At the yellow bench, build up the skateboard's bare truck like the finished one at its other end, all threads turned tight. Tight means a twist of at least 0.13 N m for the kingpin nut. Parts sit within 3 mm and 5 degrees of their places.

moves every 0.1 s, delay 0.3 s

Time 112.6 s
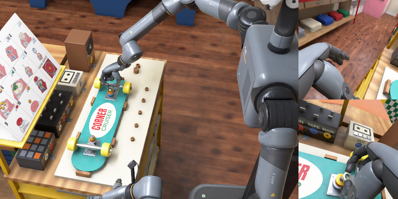C546 R456802561496597475410508543005t517530607i525559609m506544568r487542561e544697584 L463788413466570563580486559096t517513622i529394623m506393625r482393621e587757380

R499504499
R499504500
R500504501
R500503500
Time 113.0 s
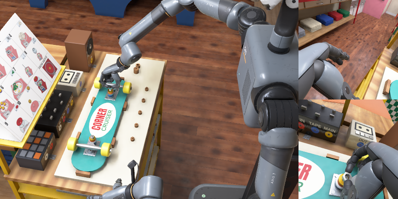C546 R456803560497597475410508543005t517530607i525559609m506544568r487542561e544698583 L463788413466570563580486559096t517513622i529394623m506393625r482393621e587757380

R500502500
R500502500
R501502500
R501503500500501500500
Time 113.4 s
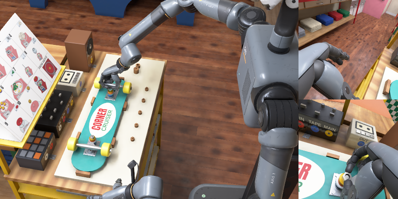C546 R455805560497597475410508543005t517530607i525559609m506544568r487542561e543699583 L463788413466570563580486559096t517513622i529394623m506393625r482393621e587757380

R500500500500500500500
R500500500t501503500i500497499
Rm500500499
Rr500500499
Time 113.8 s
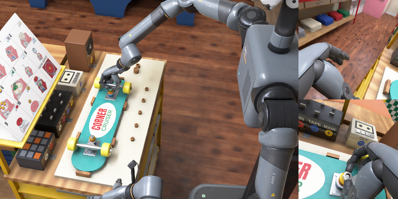C546 R455805560497597475410508543005t517530607i525559609m506544568r487542561e543700583 L463788413466570563580486559096t517513622i529394623m506393625r482393621e587757380

Rt501503499i500496498
hold
R500501500t501502499i500497498
R501502500500505499500i500497499r500500501
R501502500500512499500m500500501
R501501500501517500500
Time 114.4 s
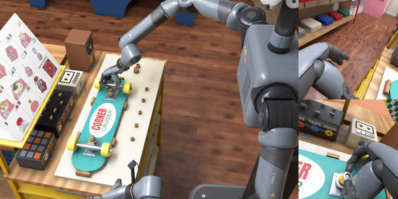C546 R455805560497597475410508543005t517530608i525559609m506544568r487542560e543700583 L463788413466570563580486559096t517513622i529394623m506393625r482393621e587757380

R501500500501519500500
R501500500500514500500t501503500
R500500500500506500500t501504499i500496498m500500499r500500499
Rt501503499m500500498
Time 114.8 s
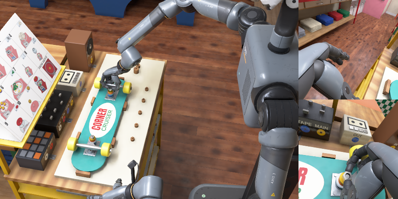C546 R456805560492597476420509559005t518530607i525559609m506544568r487542561e541698580 L463788413466570563580486559096t517513622i529394623m506393625r482393621e587757380

Ri500498499m500500499
hold
Rt500501500i500499500
Rt500500501i500499500
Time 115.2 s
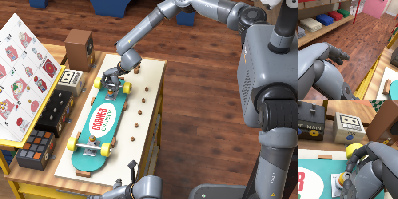C546 R456805560490597476425509566005t517530608i525558608m506544567r487542560e540697579 L464788413466570563580486559096t517513622i529394623m506393625r482393621e587757380

Rt500499500i500501500
R500501500t500498500i500502500
Rt500498500i500503500
Rt500497500i500504500
Ri500504500m500500502r500500501
Rt500500499m500500504r500499504
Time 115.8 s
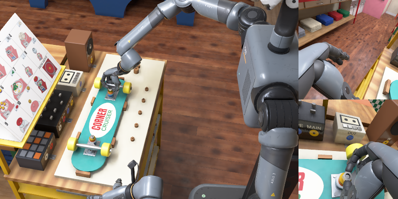C546 R456805560491597476425509566008t517528608i525560609m506544567r487542560e540698579 L463788413466570563580486559096t517513622i529394623m506393625r482393621e587757380

R500499499504502499500t500501500i500502500m500500505r500499505
R501498499511506496500m500500505r500499505
R500497498515508493500
R499497498516508492500m500500502
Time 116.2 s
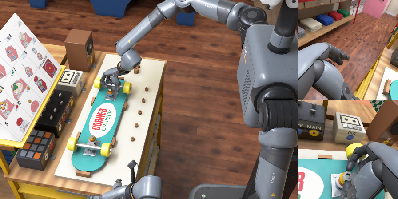C546 R456806560491597477426508566012t517526607i526564609m506544570r487541562e540698579 L463788413466570563580486559096t517513622i529394623m506393625r482393621e587757380

R500498498512506494500r500500501
Rm500500501
hold
hold
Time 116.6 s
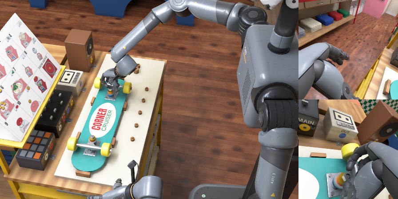C546 R456805560499600498434501575011t517527608i526565609m506544574r487540566e534697572 L463788413466570563580486559096t517513622i529394623m506393625r482393621e587757380

hold
hold
R515499498
R526499499501500500500
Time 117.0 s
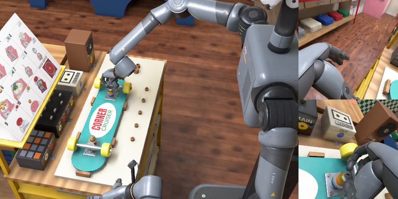C546 R456805560500600500435500576011t517527608i526565609m506544575r487540566e533698569 L464788413466570563580486559096t517513622i529394623m506393625r482393621e587757380

R507499509
R482500516
R478501505
R485501488
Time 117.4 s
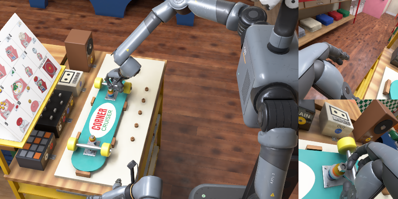C546 R462805560500600501435499576012t517527608i526567609m506544575r487540566e535695572 L463788413466570563580486559096t517513622i529394623m506393625r482393621e587757380

R482500485
R476499489500500500500t502501500
R493498487t503503499
R516500484t502504498
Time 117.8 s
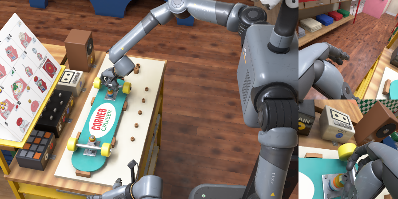C546 R454805560500600500434500576013t515525609i526565609m506544575r487540566e532699568 L464788413466570563580486559096t517513622i529394623m506393625r482393621e587757380

R522501496t501501499
R516499512e505490510
R519499514t499499500
R523500511
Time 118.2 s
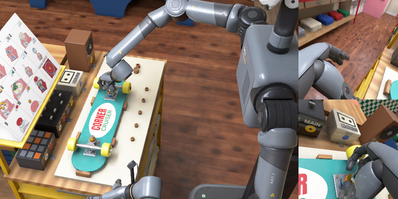C546 R455805554500600500434500575010t518528608i526565609m506544575r487540566e531699566 L463788413466570563580486559096t517513622i529394623m506393625r482393621e587757380

R506501514
R483501516i499494498
R480500504i500498499
R486500488
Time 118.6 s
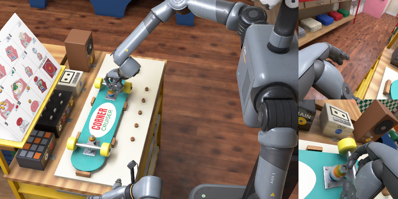C546 R461805562500600501435500576012t517527608i526567609m506544575r487540567e534695571 L463788413466570563580486559096t517513622i529394623m506393625r482393621e587757380

R481500485i500501501
R476500489t503501500
R494500487
R517501485t502503499
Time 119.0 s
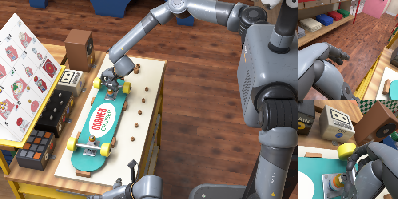C546 R453805560501600500435500576013t515525608i526565608m506544575r487540567e532699567 L464788413466570563580486559096t517513622i529394623m506393625r482393621e587757380

R521501497t500501500
R515499513
R519499514
R523500510
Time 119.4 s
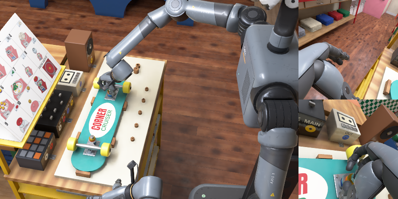C546 R455805555500600500434500575011t518527608i526565609m506544575r487540567e531698565 L463788413466570563580486559096t517513622i529394623m506393625r482393621e587757380

R505502513
R483501516i500495498
R479500504
R485500488i500499500
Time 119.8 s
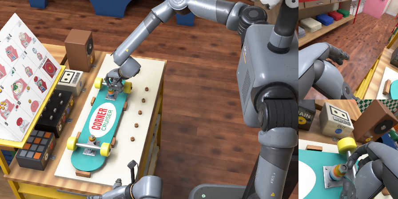C546 R461805562500600501435500576011t518528608i526567610m506544575r487540567e534695572 L463788413466570563580486559096t517513622i529394623m506393625r482393621e587757380

R481500485t501500500i500501500
R476500488i500501500
R492499485t503503499 L499501499
R517500484t502503497 L498501501
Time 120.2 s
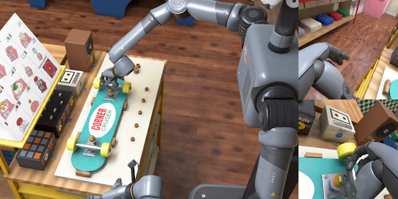C546 R455805561501600501435500576012t515526608i526565609m506544575r487540567e533698569 L464788413466570563580486559096t517513622i529394623m506393625r482393621e587757380

R522500497t501501499
R516499512
R519499513t499500500
R524501511
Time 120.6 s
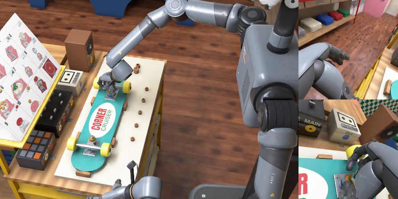C546 R455805555500600501434500575011t518527607i526565609m506544575r487540567e531699565 L463789413466570563580486559096t517513622i529394623m506393625r482393621e587757380

R506501514i500496499
R483501517i500494499
R479500504
R485501487i500499500
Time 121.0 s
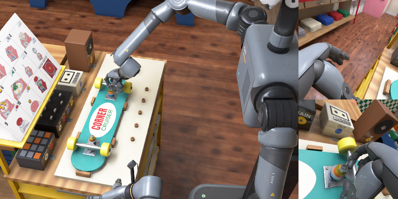C546 R462805561500600501435500576012t517528607i526568610m506544575r487540567e534695571 L463788413466570563580486559096t517513622i529394623m506393625r482393621e587757380

R481501485t501500501i500501500
R475500489
R487500489t504502500 L499501499
R507502491t503503498e498491497
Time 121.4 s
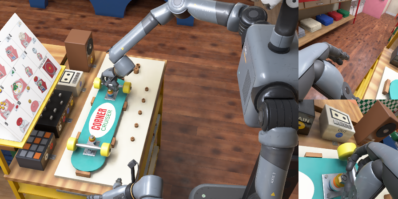C546 R455805561501600501435500576011t514526607i526564609m506544575r487540567e533698569 L464788413466570563580486559096t517513622i529394623m506393625r482393621e587757380

R517501500t501501499e502487506
R516498511
R510498509t499500500
hold
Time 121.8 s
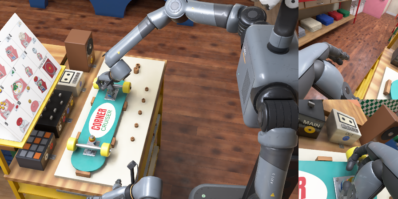C546 R452806556500600500434500575011t518527608i526565609m506544575r487540567e530700564 L463789413466570563580486559096t517513622i529394623m506393625r482393621e587757380

R500501500
hold
R503500500
R515499500
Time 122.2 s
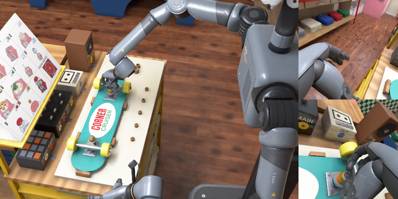C546 R456805559500600501435500576011t518527608i526565609m506544575r487540567e532697568 L464788413466570563580486559096t517513622i529394623m506393625r482393621e587757380

R523499502 L501499501
R506501510
R482501515i500497499
R478501505
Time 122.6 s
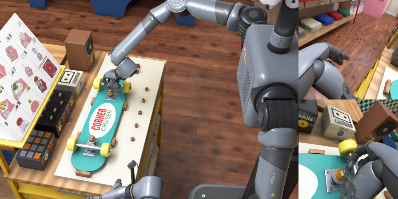C546 R459805560500600501435499576012t517527608i526568610m506544575r487540567e533696569 L463788413466570563580486559096t517513622i529394623m506393625r482393621e587757380

R486501488
R481500485
R476499489
R493499488t503504499
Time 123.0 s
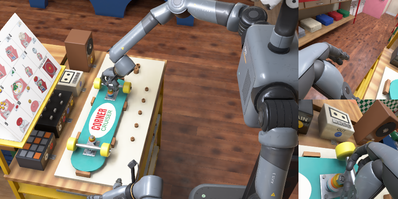C546 R455806563501600501435500576012t516526608i526565609m506544575r487540567e533697569 L463788413466570563580486559096t517513622i529394623m506393625r482393621e587757380

R517500484
R522500496
R516499512t499500500
R519499513
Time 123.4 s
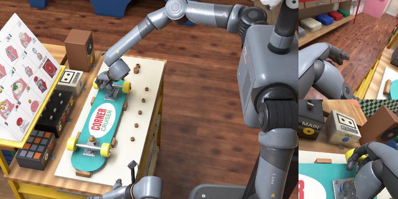C546 R451806556500600500434500576011t518527608i526565609m506544575r487540567e530701564 L463788413466570563580486559096t517513622i529394623m506393625r482393621e587757380

R523500511
R505502514
R482501516
R479500504
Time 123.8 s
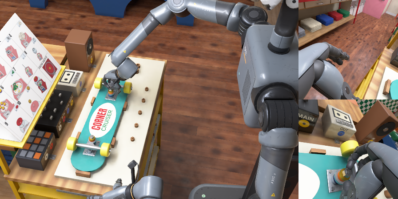C546 R461805560500600501435499576012t517528608i526569610m506544575r487540567e533695570 L463788413466570563580486559096t517513622i529394623m506393625r482393621e587757380

R486500488
R481500485t502500500
R475500489t504501500
R491500486 L499501499
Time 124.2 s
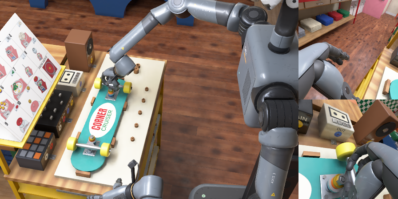C546 R456806563501600501435500576011t515527608i526565609m506544575r487540567e533698569 L464788413466570563580486559096t517513622i529394623m506393625r482393621e587757380

R514501484t504504497
R521500496t501501499 L499500501
R517498513t499500500
R520498514
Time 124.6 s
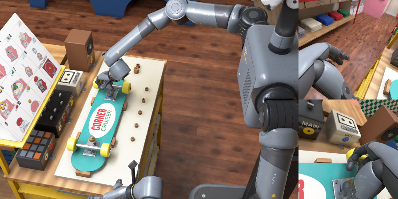C546 R451806556500600500434500575011t518527608i526565609m506544575r487540567e530701564 L463788413466570563580486559096t517513622i529394623m506393625r482393621e587757380

R524501511
R504502513
R481502516i500496499 L500500500
R478500504i500499500
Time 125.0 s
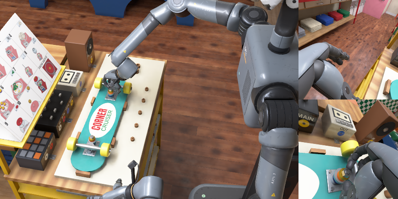C546 R461805560500600501435499576012t517527608i526568610m506544575r487540567e533695570 L463788413466570563580486559096t517513622i529394623m506393625r482393621e587757380

R487501488
R481499485
R476500489
R491500485t505503499
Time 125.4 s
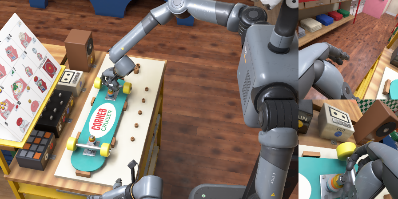C546 R455806562500600500435500576012t515526608i526565609m506544575r487540567e532698568 L463788413466570563580486559096t517513622i529394623m506393625r482393621e587757380

R514502484t503505497e498488498 L497502500
R520501497t501502499 L499500502
R516498514 L502499501
R521498514t499499501
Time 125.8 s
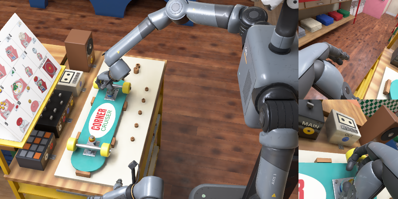C546 R453806555500600500434500575011t518527608i526565609m506544575r487540567e530699564 L463788413466570563580486559096t517513622i529394623m506393625r482393621e587757380

R524500509
R504502512
R480501516
R479500504
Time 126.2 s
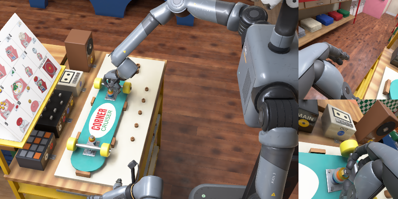C546 R460805559500600501435499576012t518528608i526568610m506544575r487540567e532696568 L464788413466570563580486559096t517513622i529394623m506393625r482393621e587757380

R487500488
R481500484
R474500489t504500500
R485500487t507502499 L498501498
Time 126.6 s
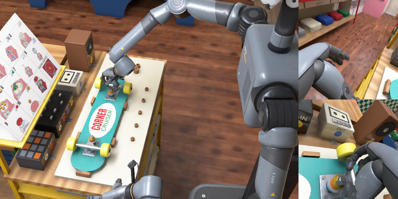C546 R456806563501600501435500576011t515527608i526565609m506544575r487540567e533697569 L463788413466570563580486559096t517513622i529394623m506393625r482393621e587757380

R502503489t507505497 L496503499
R515503498t502502499
R517499511t499500500 L501499502
R512497511
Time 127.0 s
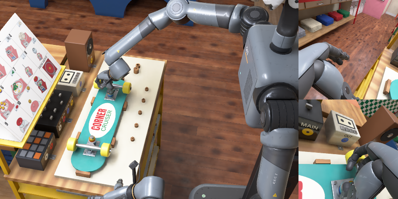C546 R450805557500600501434500575012t518527608i526565609m506544575r487540567e530701563 L464788412465569563580486559096t517513622i529394623m506393625r482393621e587757380

L502499502
L499501501
L498501499
hold
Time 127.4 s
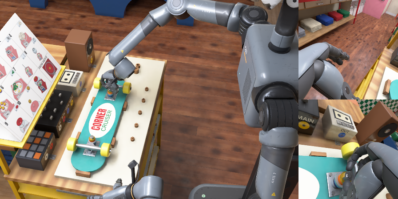C546 R456805559500600500435499576011t518527608i526565609m506544575r487540567e532697567 L464788413465570563580486559096t517513622i529394623m506393625r482393621e587757380

hold
R502498500
hold
hold
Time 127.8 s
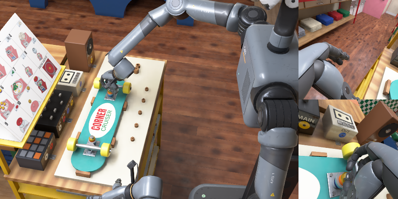C546 R455806559500600501435500576011t518527608i526565609m506544575r487540567e532697567 L463788413466570563580486559096t517513622i529394623m506393625r482393621e587757380

hold
R516500500
R527499502
R508500511499500500500
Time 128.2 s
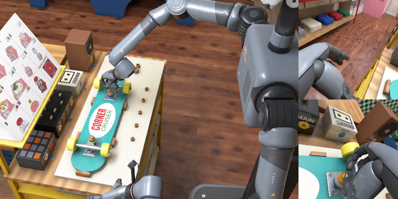C546 R456806559500600501435500576011t518527608i526565609m506544575r487540567e532697567 L463788413466570563580486559096t517513622i529394623m506393625r482393621e587757380

R482500516
R478500505
R486501488
R482500486
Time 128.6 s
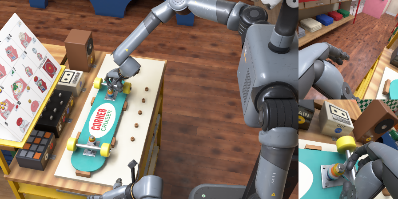C546 R459805563500600500435500576011t517527608i526565609m506544575r487540567e533695570 L464788413466570563580486559096t517513622i529394623m506393625r482393621e587757380

R475499489
R487500491t504502499
R506502492t503504498
R515502497t501501499
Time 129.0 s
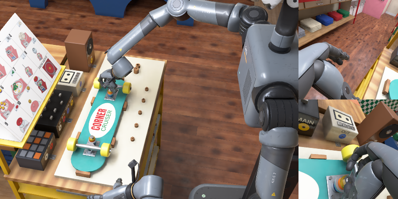C546 R452805559500600499434501575014t514524609i526565609m506544575r487540567e531699566 L464788413465570563580486559096t517513622i529394623m506393625r482393621e587757380

R514499507
R510498508t499500500
R505499505
R501501503
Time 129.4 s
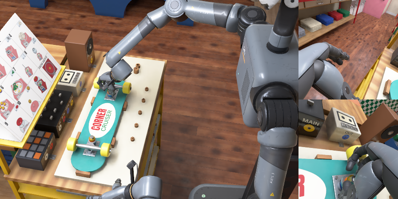C546 R453806557500600500435500576010t518528607i526565609m506544575r487540567e530699565 L463788413466570563580486559096t517513622i529394623m506393625r482393621e587757380

hold
hold
hold
R516499500e501489504
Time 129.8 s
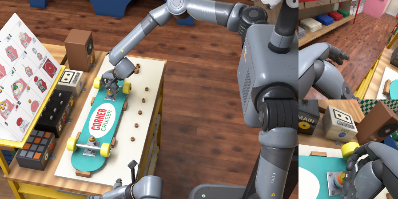C546 R456806559500600500435500576010t517528607i526565609m506544575r487540567e532697567 L463788413466570563580486559096t517513622i529394623m506393625r482393621e587757380

R526499501e505484508 L500500500
R508499510
R483500516
R479501506
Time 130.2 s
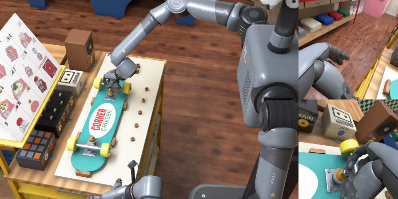C546 R459806560500600500435500576012t517528607i526568610m506544575r487540567e532696568 L463788413466570563580486559096t517513622i529394623m506393625r482393621e587757380

R486501488
R482500485
R475498490
R486499490t505502499
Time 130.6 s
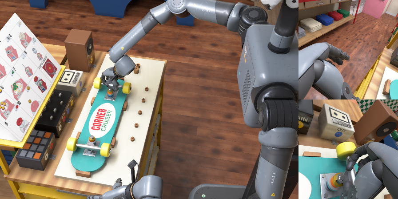C546 R455806562501600500435500576011t516527608i526565609m506544575r487540567e532697568 L463788413466570563580486559096t517513622i529394623m506393625r482393621e587757380

R504502492t505504498
R514503497t501501499
R513499507
R510498508t499500500
